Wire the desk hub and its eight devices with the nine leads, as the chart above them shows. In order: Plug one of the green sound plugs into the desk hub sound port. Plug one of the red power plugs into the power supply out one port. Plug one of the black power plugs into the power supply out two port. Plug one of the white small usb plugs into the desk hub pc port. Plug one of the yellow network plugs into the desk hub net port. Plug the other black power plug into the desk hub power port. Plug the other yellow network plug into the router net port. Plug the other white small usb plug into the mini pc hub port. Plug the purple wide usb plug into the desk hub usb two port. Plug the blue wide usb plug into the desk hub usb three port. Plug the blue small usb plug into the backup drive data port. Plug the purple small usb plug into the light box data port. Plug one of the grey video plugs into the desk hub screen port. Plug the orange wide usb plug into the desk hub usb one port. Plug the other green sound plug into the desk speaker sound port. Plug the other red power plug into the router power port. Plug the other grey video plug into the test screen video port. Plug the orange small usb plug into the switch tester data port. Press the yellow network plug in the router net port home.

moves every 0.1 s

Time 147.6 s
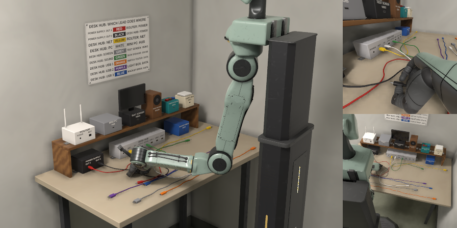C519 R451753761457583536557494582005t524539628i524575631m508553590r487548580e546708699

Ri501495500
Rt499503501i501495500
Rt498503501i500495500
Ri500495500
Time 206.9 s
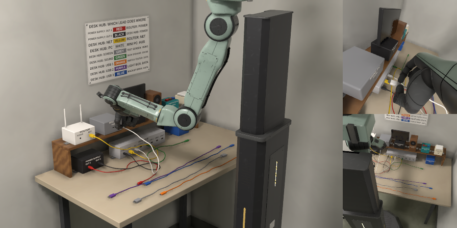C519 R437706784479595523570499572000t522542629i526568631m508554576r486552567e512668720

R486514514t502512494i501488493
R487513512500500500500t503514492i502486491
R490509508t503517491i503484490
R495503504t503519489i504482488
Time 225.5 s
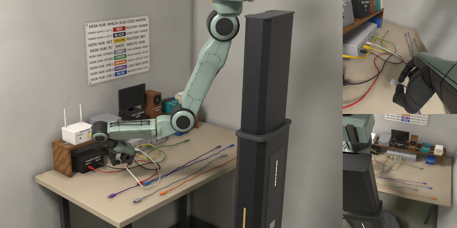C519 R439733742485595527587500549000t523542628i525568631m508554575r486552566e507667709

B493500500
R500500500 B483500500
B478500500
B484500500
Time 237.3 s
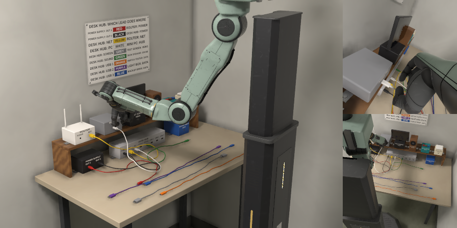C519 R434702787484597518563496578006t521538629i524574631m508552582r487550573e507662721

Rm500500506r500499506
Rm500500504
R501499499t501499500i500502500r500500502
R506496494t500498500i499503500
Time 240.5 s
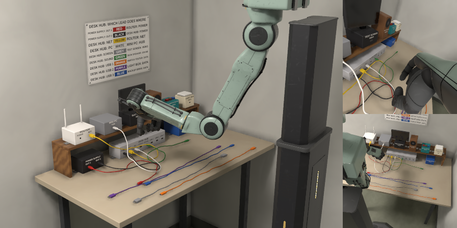C519 R466705762484597518563496578009t522536629i523577631m508552589r487548579e539671698

R500524500e501521499
R499521500e500521500
R500521500e500521500
R500521500e501521500
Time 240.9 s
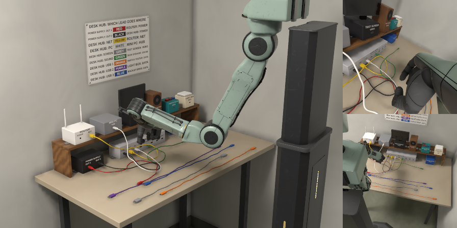C519 R466715762484597518563496578009t522536629i523577631m508552589r487548579e539681698

R500520500e500521500
R500521500e500521500
R500520500e500521500
R500520500e500521500
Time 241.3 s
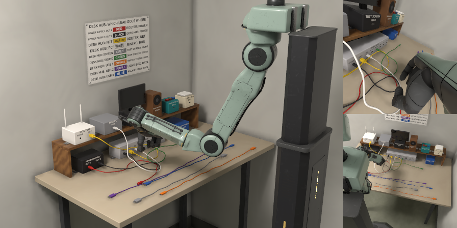C519 R466725762484597518563496578009t522536629i523577631m508552589r487548579e539690698

R500520500e500521500
R500520500e500521500
R500517500e500520500
R500511500e499516500
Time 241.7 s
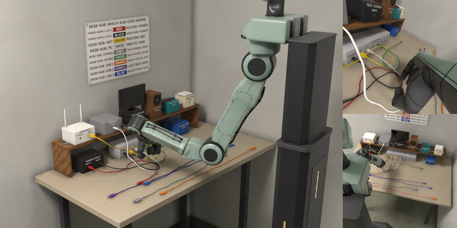C519 R466733762484597518563496578009t522536629i523577631m508552589r487548579e539699698

Re499508500
hold
hold
hold
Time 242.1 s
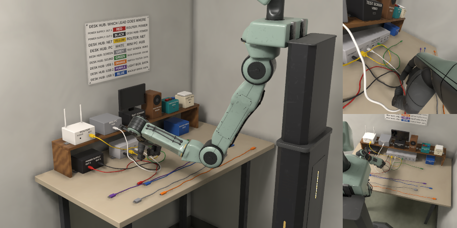C519 R466734762484597518563496578009t522536629i523577631m508552589r487548579e538701698

hold
R500502491500495500500
R500503481500489501500
R499504475501485502500
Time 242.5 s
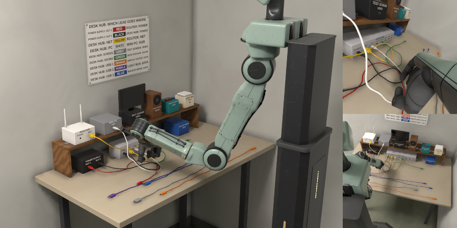C519 R466735757481597516554496584009t522536629i523577631m508552589r487548579e542703696

R498504473501483502500
R496504474501482502500
R493504475500481502500
R491504477500481502500
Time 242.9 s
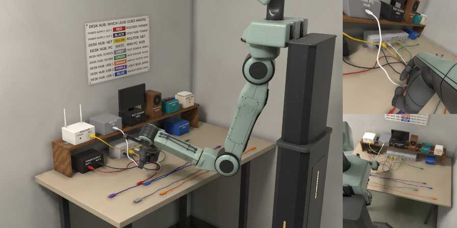C519 R463737745475596511528496596009t522536629i523577631m508552589r487548579e553707691

R490503478500482502500
R489502480500482502500
R487502481499482502500
R485502483499482503500
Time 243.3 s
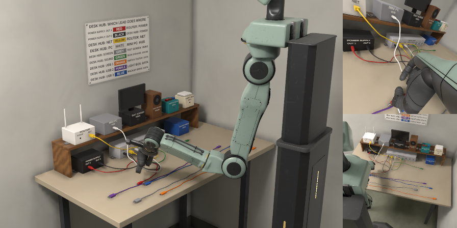C519 R458738735470595503501497600009t522536629i523577631m508552589r487548579e559708689

R485503483499482503500
R485503483499482502500
R485503483499482502500
R486504483499482502500
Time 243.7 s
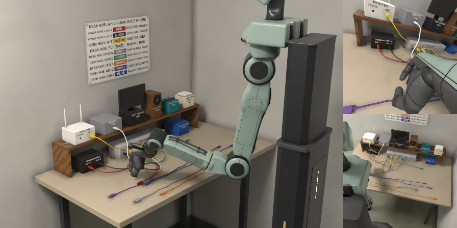C519 R451739727468595494473497596009t522536629i523577631m508552589r487548579e563709688

R486505482499481502500
R486506482498481503500
R487506482498482503500
R488508481499482502500
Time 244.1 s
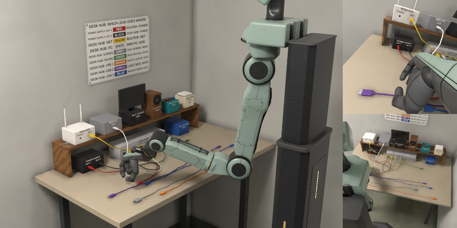C519 R445742718469594483447498585009t522536629i523577631m508552589r487548579e564709688

R488509480499482501500
R490508483498485501500
R492506487498489501500
R496503494499494501500
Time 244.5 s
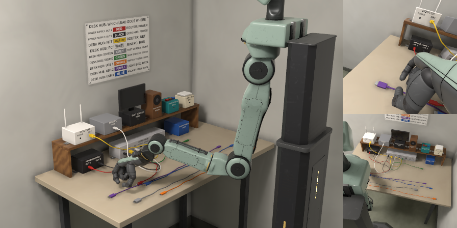C519 R441745711472593476431498572009t522536629i523577631m508552589r487548579e564709688

R499501499
hold
hold
R492506492500499500500
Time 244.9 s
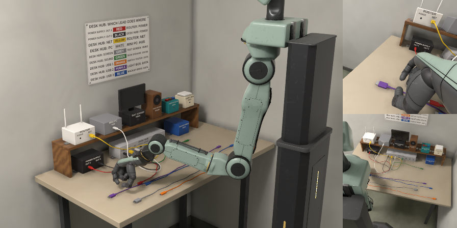C519 R441745711472593475430498572009t522536629i523577631m508552589r487548579e564709688

R484513484
R484516484499499500500
R488517487499499500500
R493515493
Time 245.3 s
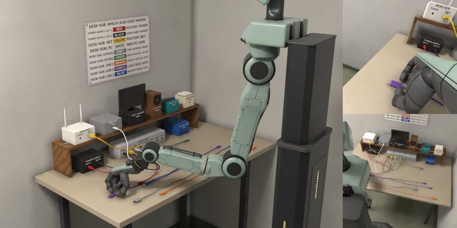C519 R434752704473593474429499570009t522536629i523577631m508552589r487548579e559708688

R498513498
R501508500
R501507500500500500500t500499501
hold
hold
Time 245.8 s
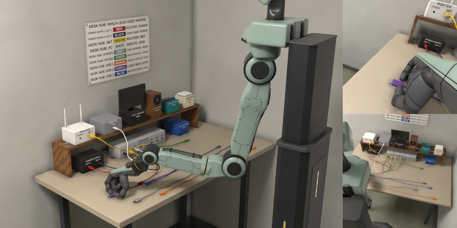C519 R434754704472592474429498570009t523536627i523577630m508552589r487548579e559708688

R501506500t499503501i500497500
Rt499504501i500496500
Ri500495500
Ri500496500
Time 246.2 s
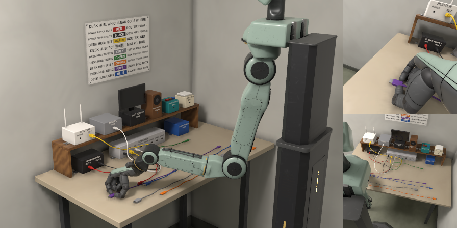C519 R434754704472592474429499570004t523539627i524573630m508552589r487548579e559708688

Ri500496500
Rt499497501i500499500
Rt500506497i501493496m500500499r500500498
Rt501515493i503485491m500500496r500500496
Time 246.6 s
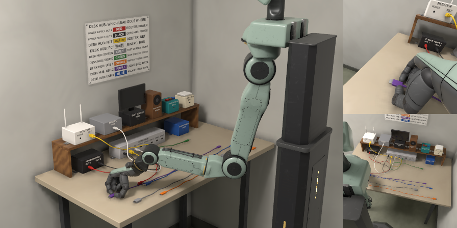C519 R434754704472592474429499570002t523539627i524570629m508552588r487548578e559708688

Rt502521490i504481488
Rm500500496r500500496
R500501500t502522490i504480488m500500496r500500497
R500494500i504479488m500500496r500500497
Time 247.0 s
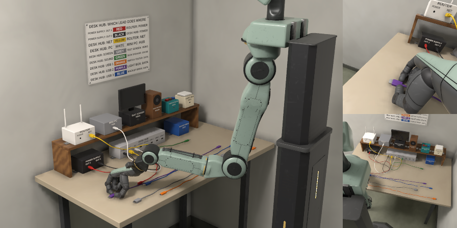C519 R434753704473593474429499571001t523541627i525571630m508552583r487548573e559708688

R500488501m500500496r500501497
R500484501t502517491i503481489m500500496r500501497
R501488500t502513493i503485491m500500496r500501497
R500494500t501509496i502489494m500500497r500501497
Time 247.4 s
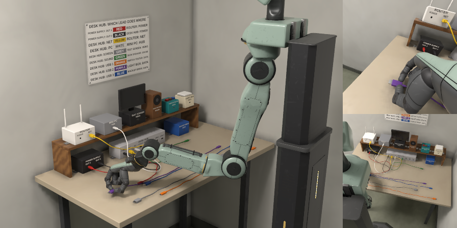C519 R434748704472593474429499571001t523541628i525570631m508552578r487550570e559708688

R500499500i501490494m500501497r500501497
Rr500501498
hold
R505497505500501500500
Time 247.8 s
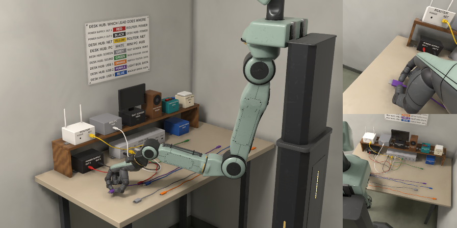C519 R434748704472593474429499571002t523540628i525570631m508553575r487551567e559708688

R513490513500504500500
R522483522500508500500
R528479528500510500500t501510495i502489493m500501500r500501500
R531479531500511500500t501512494i502487492
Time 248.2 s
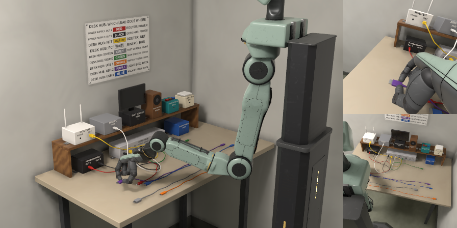C519 R444740715469592478438498579002t523540628i524570631m508554575r486551567e565709688

R531480533500512500500t502515493i503485491
R531482534500513500500t502517491i504483489
R531484535500514499500t502519490i504481488
R532486536500514499500t503521488i504479486
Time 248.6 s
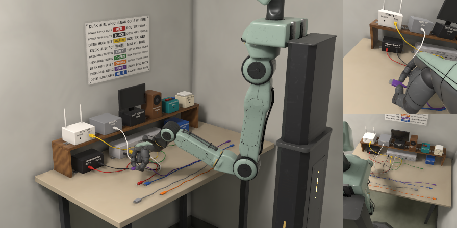C519 R458732730465592484456499590002t523540628i524570631m508554575r486552567e572710687

R532488537500515500500
R531490537500517500500
R530492538500518499500
R530495538500518499500
